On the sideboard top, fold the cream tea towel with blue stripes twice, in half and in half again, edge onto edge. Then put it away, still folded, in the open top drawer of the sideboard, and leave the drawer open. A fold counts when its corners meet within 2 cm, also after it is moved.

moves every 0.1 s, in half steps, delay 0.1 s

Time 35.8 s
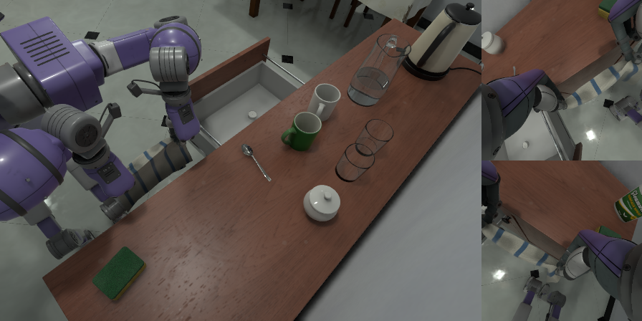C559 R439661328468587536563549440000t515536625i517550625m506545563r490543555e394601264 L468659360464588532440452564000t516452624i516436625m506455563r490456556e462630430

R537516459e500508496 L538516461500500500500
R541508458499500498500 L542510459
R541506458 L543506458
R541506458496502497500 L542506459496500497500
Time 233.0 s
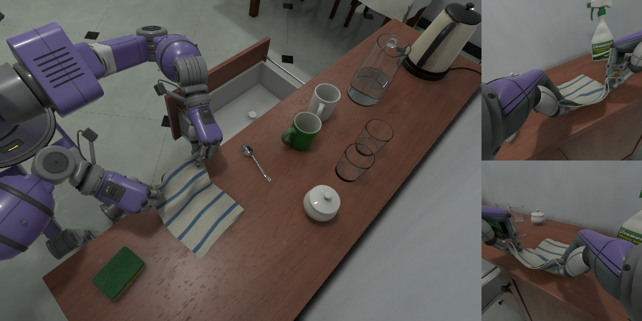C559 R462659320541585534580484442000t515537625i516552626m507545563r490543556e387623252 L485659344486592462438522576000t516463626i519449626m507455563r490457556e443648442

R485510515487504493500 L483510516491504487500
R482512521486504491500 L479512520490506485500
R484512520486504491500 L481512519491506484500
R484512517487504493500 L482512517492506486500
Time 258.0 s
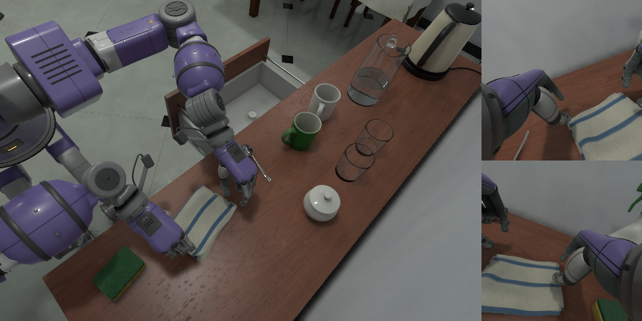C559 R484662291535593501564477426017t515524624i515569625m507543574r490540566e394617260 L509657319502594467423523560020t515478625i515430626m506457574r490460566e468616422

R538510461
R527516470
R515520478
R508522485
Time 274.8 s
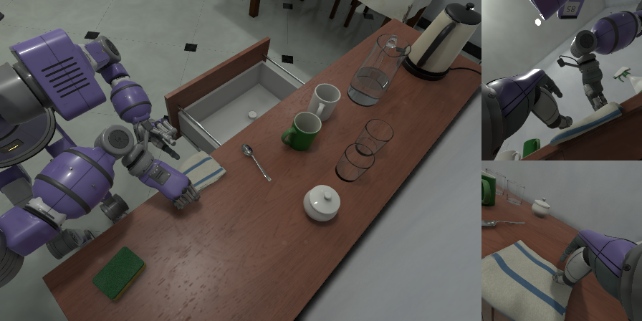C559 R480670325533594501579473445017t515524624i515569625m507544574r490540566e404626274 L465672357570486429512599492032t515485624i515421626m506457574r490460566e398668443

L486544491490502481500
L493522495
hold
L502500499
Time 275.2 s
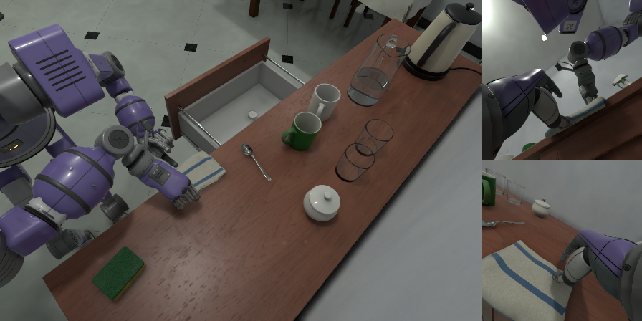C559 R480670325533594501579473445017t515524625i515569625m507544574r490540566e404626274 L463676356568479430518598489032t515485624i515421626m506457574r490460566e399674439

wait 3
L509500491
L517500482
L523500476
L522502477
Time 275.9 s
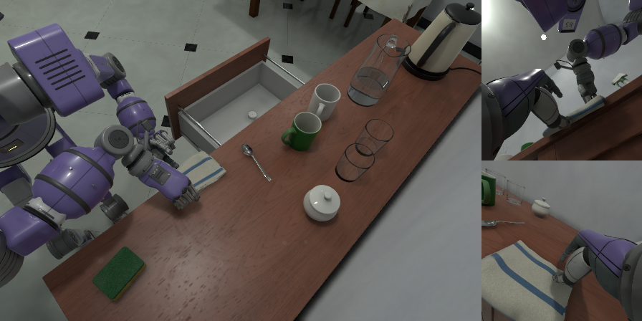C559 R480670325533594501579473444017t515524625i515569625m507544574r490540566e404626274 L466676354568479430518598489032t515485624i515421626m506457574r490460566e401676437

L522502477
Rt500494501 L519500481
L512500489
hold
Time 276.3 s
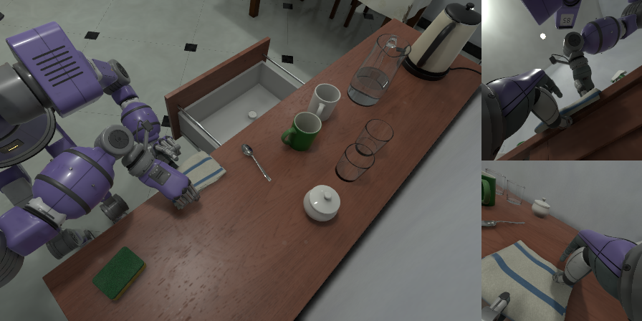C559 R480670325533594501579473444017t515524625i515569625m507544574r490540566e404626274 L470676350568479430518598489032t515485624i515421626m506457574r490460566e404679434

hold
hold
L500498500t500495500i500505500
L500496500
L502492499t500495500i500506500
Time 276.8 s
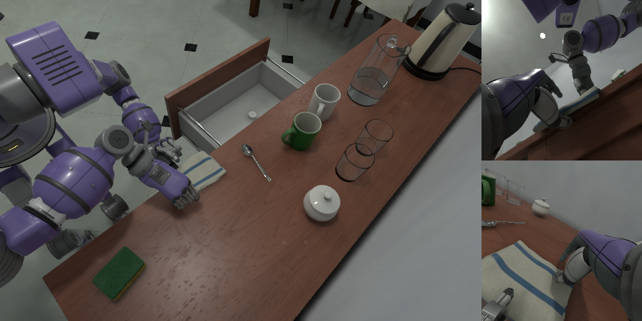C559 R480670325533594501579473445017t515524625i515569625m507544574r490540566e404626274 L470676349568480430518598489027t515482624i515424626m506457574r490460566e404679434

L502490499t500496500i500506500
Rt499495500 L500490500t500497500i500506500
L498492501t500497500i500507500
L498494501t500497500i500507499e506494506
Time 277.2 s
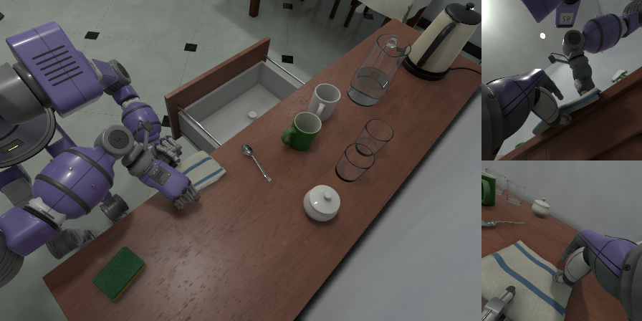C559 R480670325533595501579473445017t515524624i515569625m507544574r490540566e404626274 L470674349568480430518598489021t515479624i515429626m506457574r490460566e404678435

L499494503t500496500i500507499
Lt500496500i500506500
Lt500496500
L502504499t500496500i500504500
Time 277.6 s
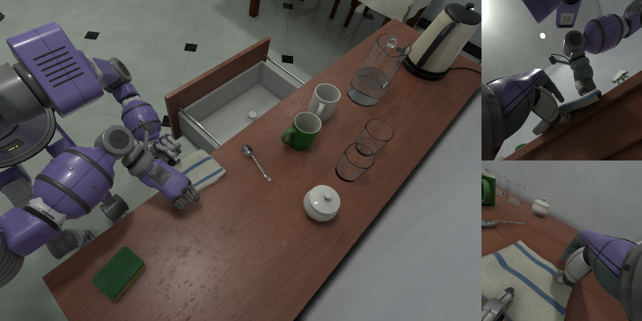C559 R480670325533594501579473444017t515524624i515569625m507544574r490540566e404626274 L470673350568480430518598489012t515474624i515437626m506457574r490460566e404677436

L502506499t500496500i501506500
L502508499t500496500i501506500
L502506499t500495500i501505500
L502506499i501506500
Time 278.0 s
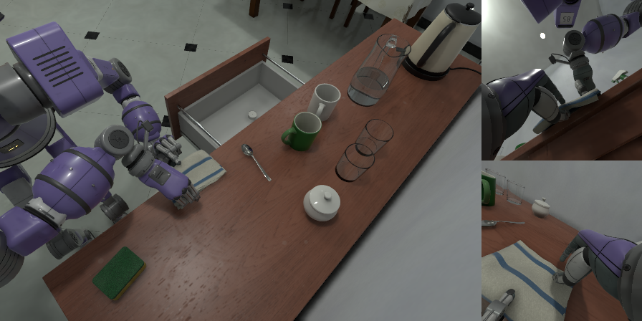C559 R480670325533594501579473444017t515524624i515569625m507544574r490540566e404626274 L470674350568479430518598489006t515470624i516443626m506457574r490460566e405678435

L500506500t500495500i501506500
L500506500t500495500i501506499
L502504499t500495500i501507498
Lt500494499
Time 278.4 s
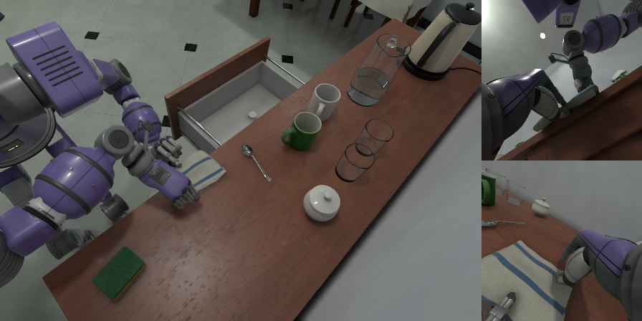C559 R480670325533594501579473445017t515524624i515569625m507544574r490540566e404626274 L470675349568479430518598489000t515467625i517448626m506457574r490460566e405679435

L500502500
Lt501488496i501510496m500500498r500499499
Lt501483495i502516494m500500497r500500497
Rt500495501 Lt502483494i503517493
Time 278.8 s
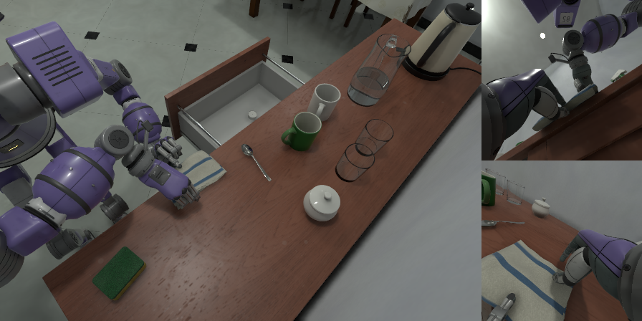C559 R480670325533594501579473445017t515524624i515569625m507544574r490540566e404626274 L470676349568479430518598489000t515465625i517448626m506457573r490460565e405679435

Lm500500497r500500497
Lm500500497r500500497
Lm500500497
R500504500t499495501 Lm501500497r500499497
R500500500 Lm501500497r500499497
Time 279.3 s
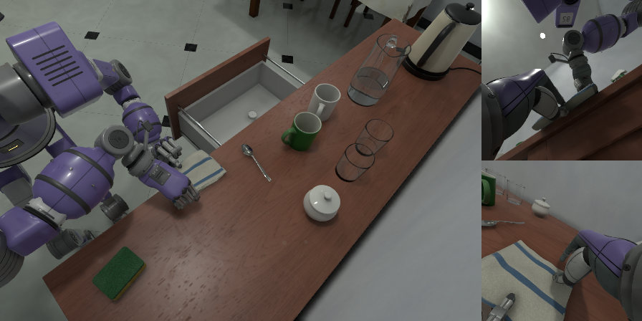C559 R480670325533594501579473445017t515524624i515569625m507544574r490540566e404626274 L470676349568479430518598489000t515465624i517449626m506457568r490460560e405679435

R500492500 Lm500500497
R499484498 Lm500500497r500499497
R494474494500498500500t500498501 Lm500500497
R489462479500494500500t501503500 Lm500499498
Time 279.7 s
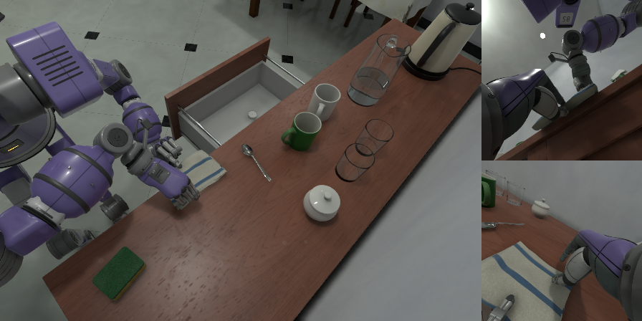C559 R479667325532595501579474445022t514520625i515569625m507544574r490540566e404625273 L470676349568479430518598489000t515465624i517449626m507457565r490458556e405679435

R482452462500492500500t501504499 Lr500499499
R474446448500488500500 Lm500499499
R468446440498486501500t500502499 L502498499501500502500m500499499
R464456433499484503500 L504488498508500511500
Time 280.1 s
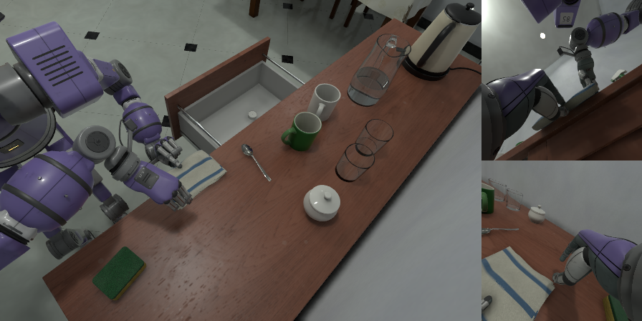C559 R474656315532595504583473452017t515524624i515569625m507544574r490540566e396619262 L470675349568480429518598489000t515465624i517449626m507455563r490457556e405679435

R462462425499484503500 L507476496519500522500
R461468423501484502500 L505470493521500527500
R462470425498484501500 L505468493522498529500
R467474434498486501500 L508468493524500528500
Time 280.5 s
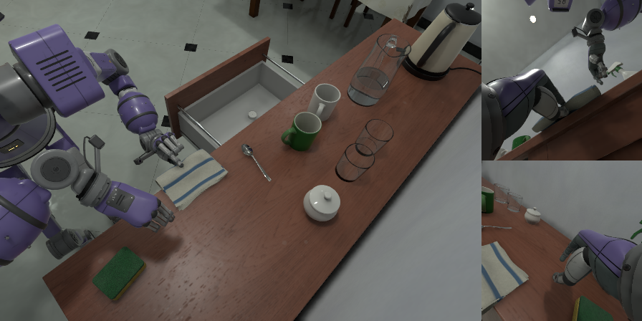C559 R466649300531595507589474462017t515524624i515569625m507544574r490540566e381616248 L472671348570502428500600503000t515465624i517449626m506455563r490457556e401671441

R472480447500488500500 L512466493524502528500
R484490470 L518466491523506526500
L524462489522510524500
L530462488522518520500t502484495
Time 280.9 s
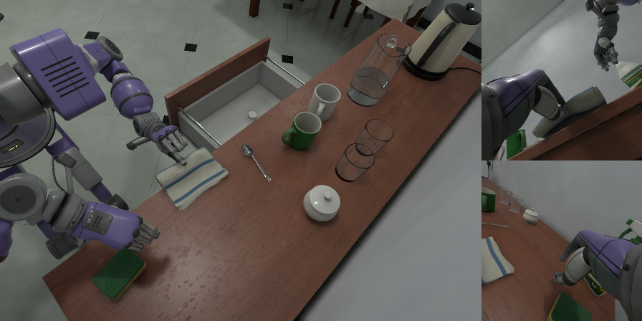C559 R462646293530595508591474467017t515524624i515569625m507544574r490540566e372615242 L475664346564527428482596521000t515465624i517449626m506455563r490457556e399664446

R501500502 L536460487521522518500
L538460486521520518500
L539460488524516519500
L537462489527512520500
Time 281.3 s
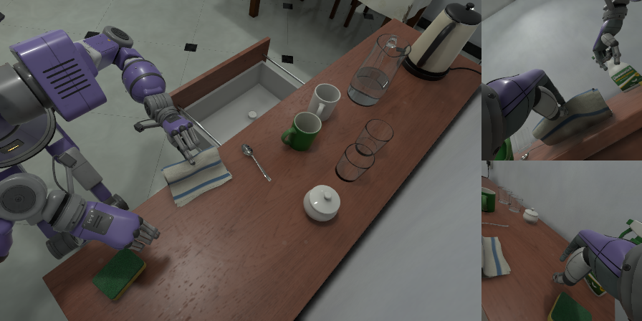C559 R462646293530595508591474467017t515524624i515569625m507544574r490540566e373615242 L482657343548547426474588539000t514465624i517449626m506455563r490457556e412656449

L533466494527508520500
L529470498529502521500
L527474499531498520500
L525476500531496520500
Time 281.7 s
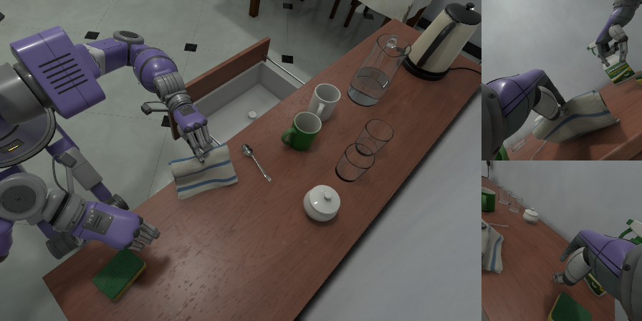C559 R462646293530595508591474467017t515524624i515569625m507544574r490540566e373615242 L488651342537568437463573557000t514465624i517449625m506455563r490457556e423658446

L525478500531496520500
L525478500531496520500
L522478499528496519500
L524478498530496518500
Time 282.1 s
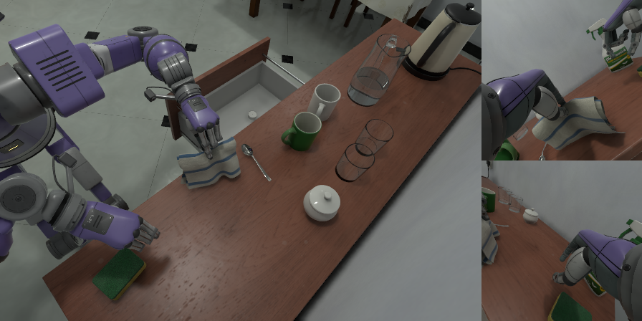C559 R462646293530595508591474467017t515524624i515569625m507544574r490540566e373615242 L493647343527585454452553570000t514465624i517449625m506455563r490457556e438648444

L524478498531496520500
L524478498531496520500
L521480498527496517500
L512486498517498511500
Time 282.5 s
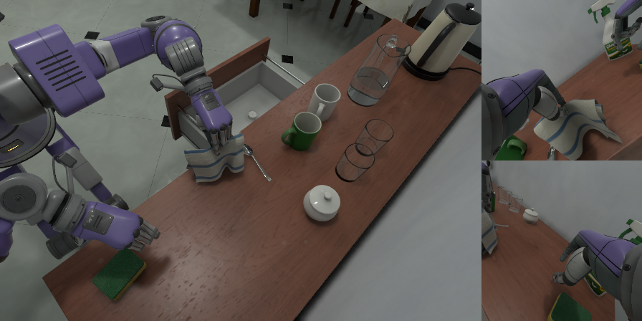C559 R462646293530595508591474467017t515524624i515569625m507544574r490540566e373615242 L497643343516595474445530578000t514465624i517449625m506455563r490457556e452635439

hold
hold
hold
L500500500502500499500
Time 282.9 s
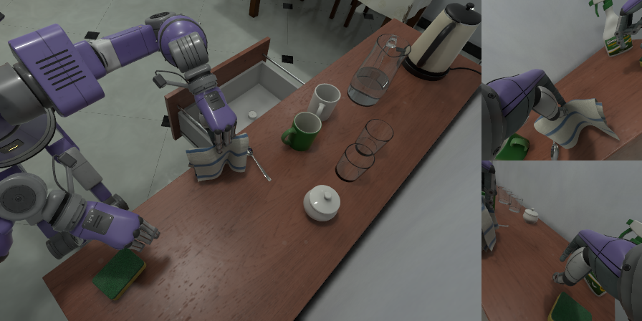C559 R462646293530595508591474467017t515524624i515569625m507544574r490540566e373615242 L498642343514596477444527578000t513465624i517449625m506455563r490457556e454633438

hold
L500500500
hold
hold
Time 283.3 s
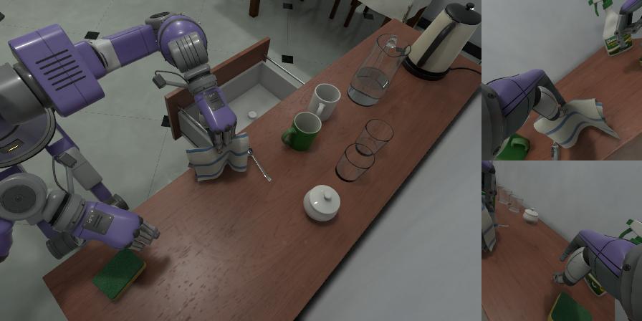C559 R462646293530595508591474467017t515524624i515569625m507544574r490540566e373615242 L498642344514596478444526578000t513465624i517449625m506455563r490457556e454633438

hold
hold
hold
hold
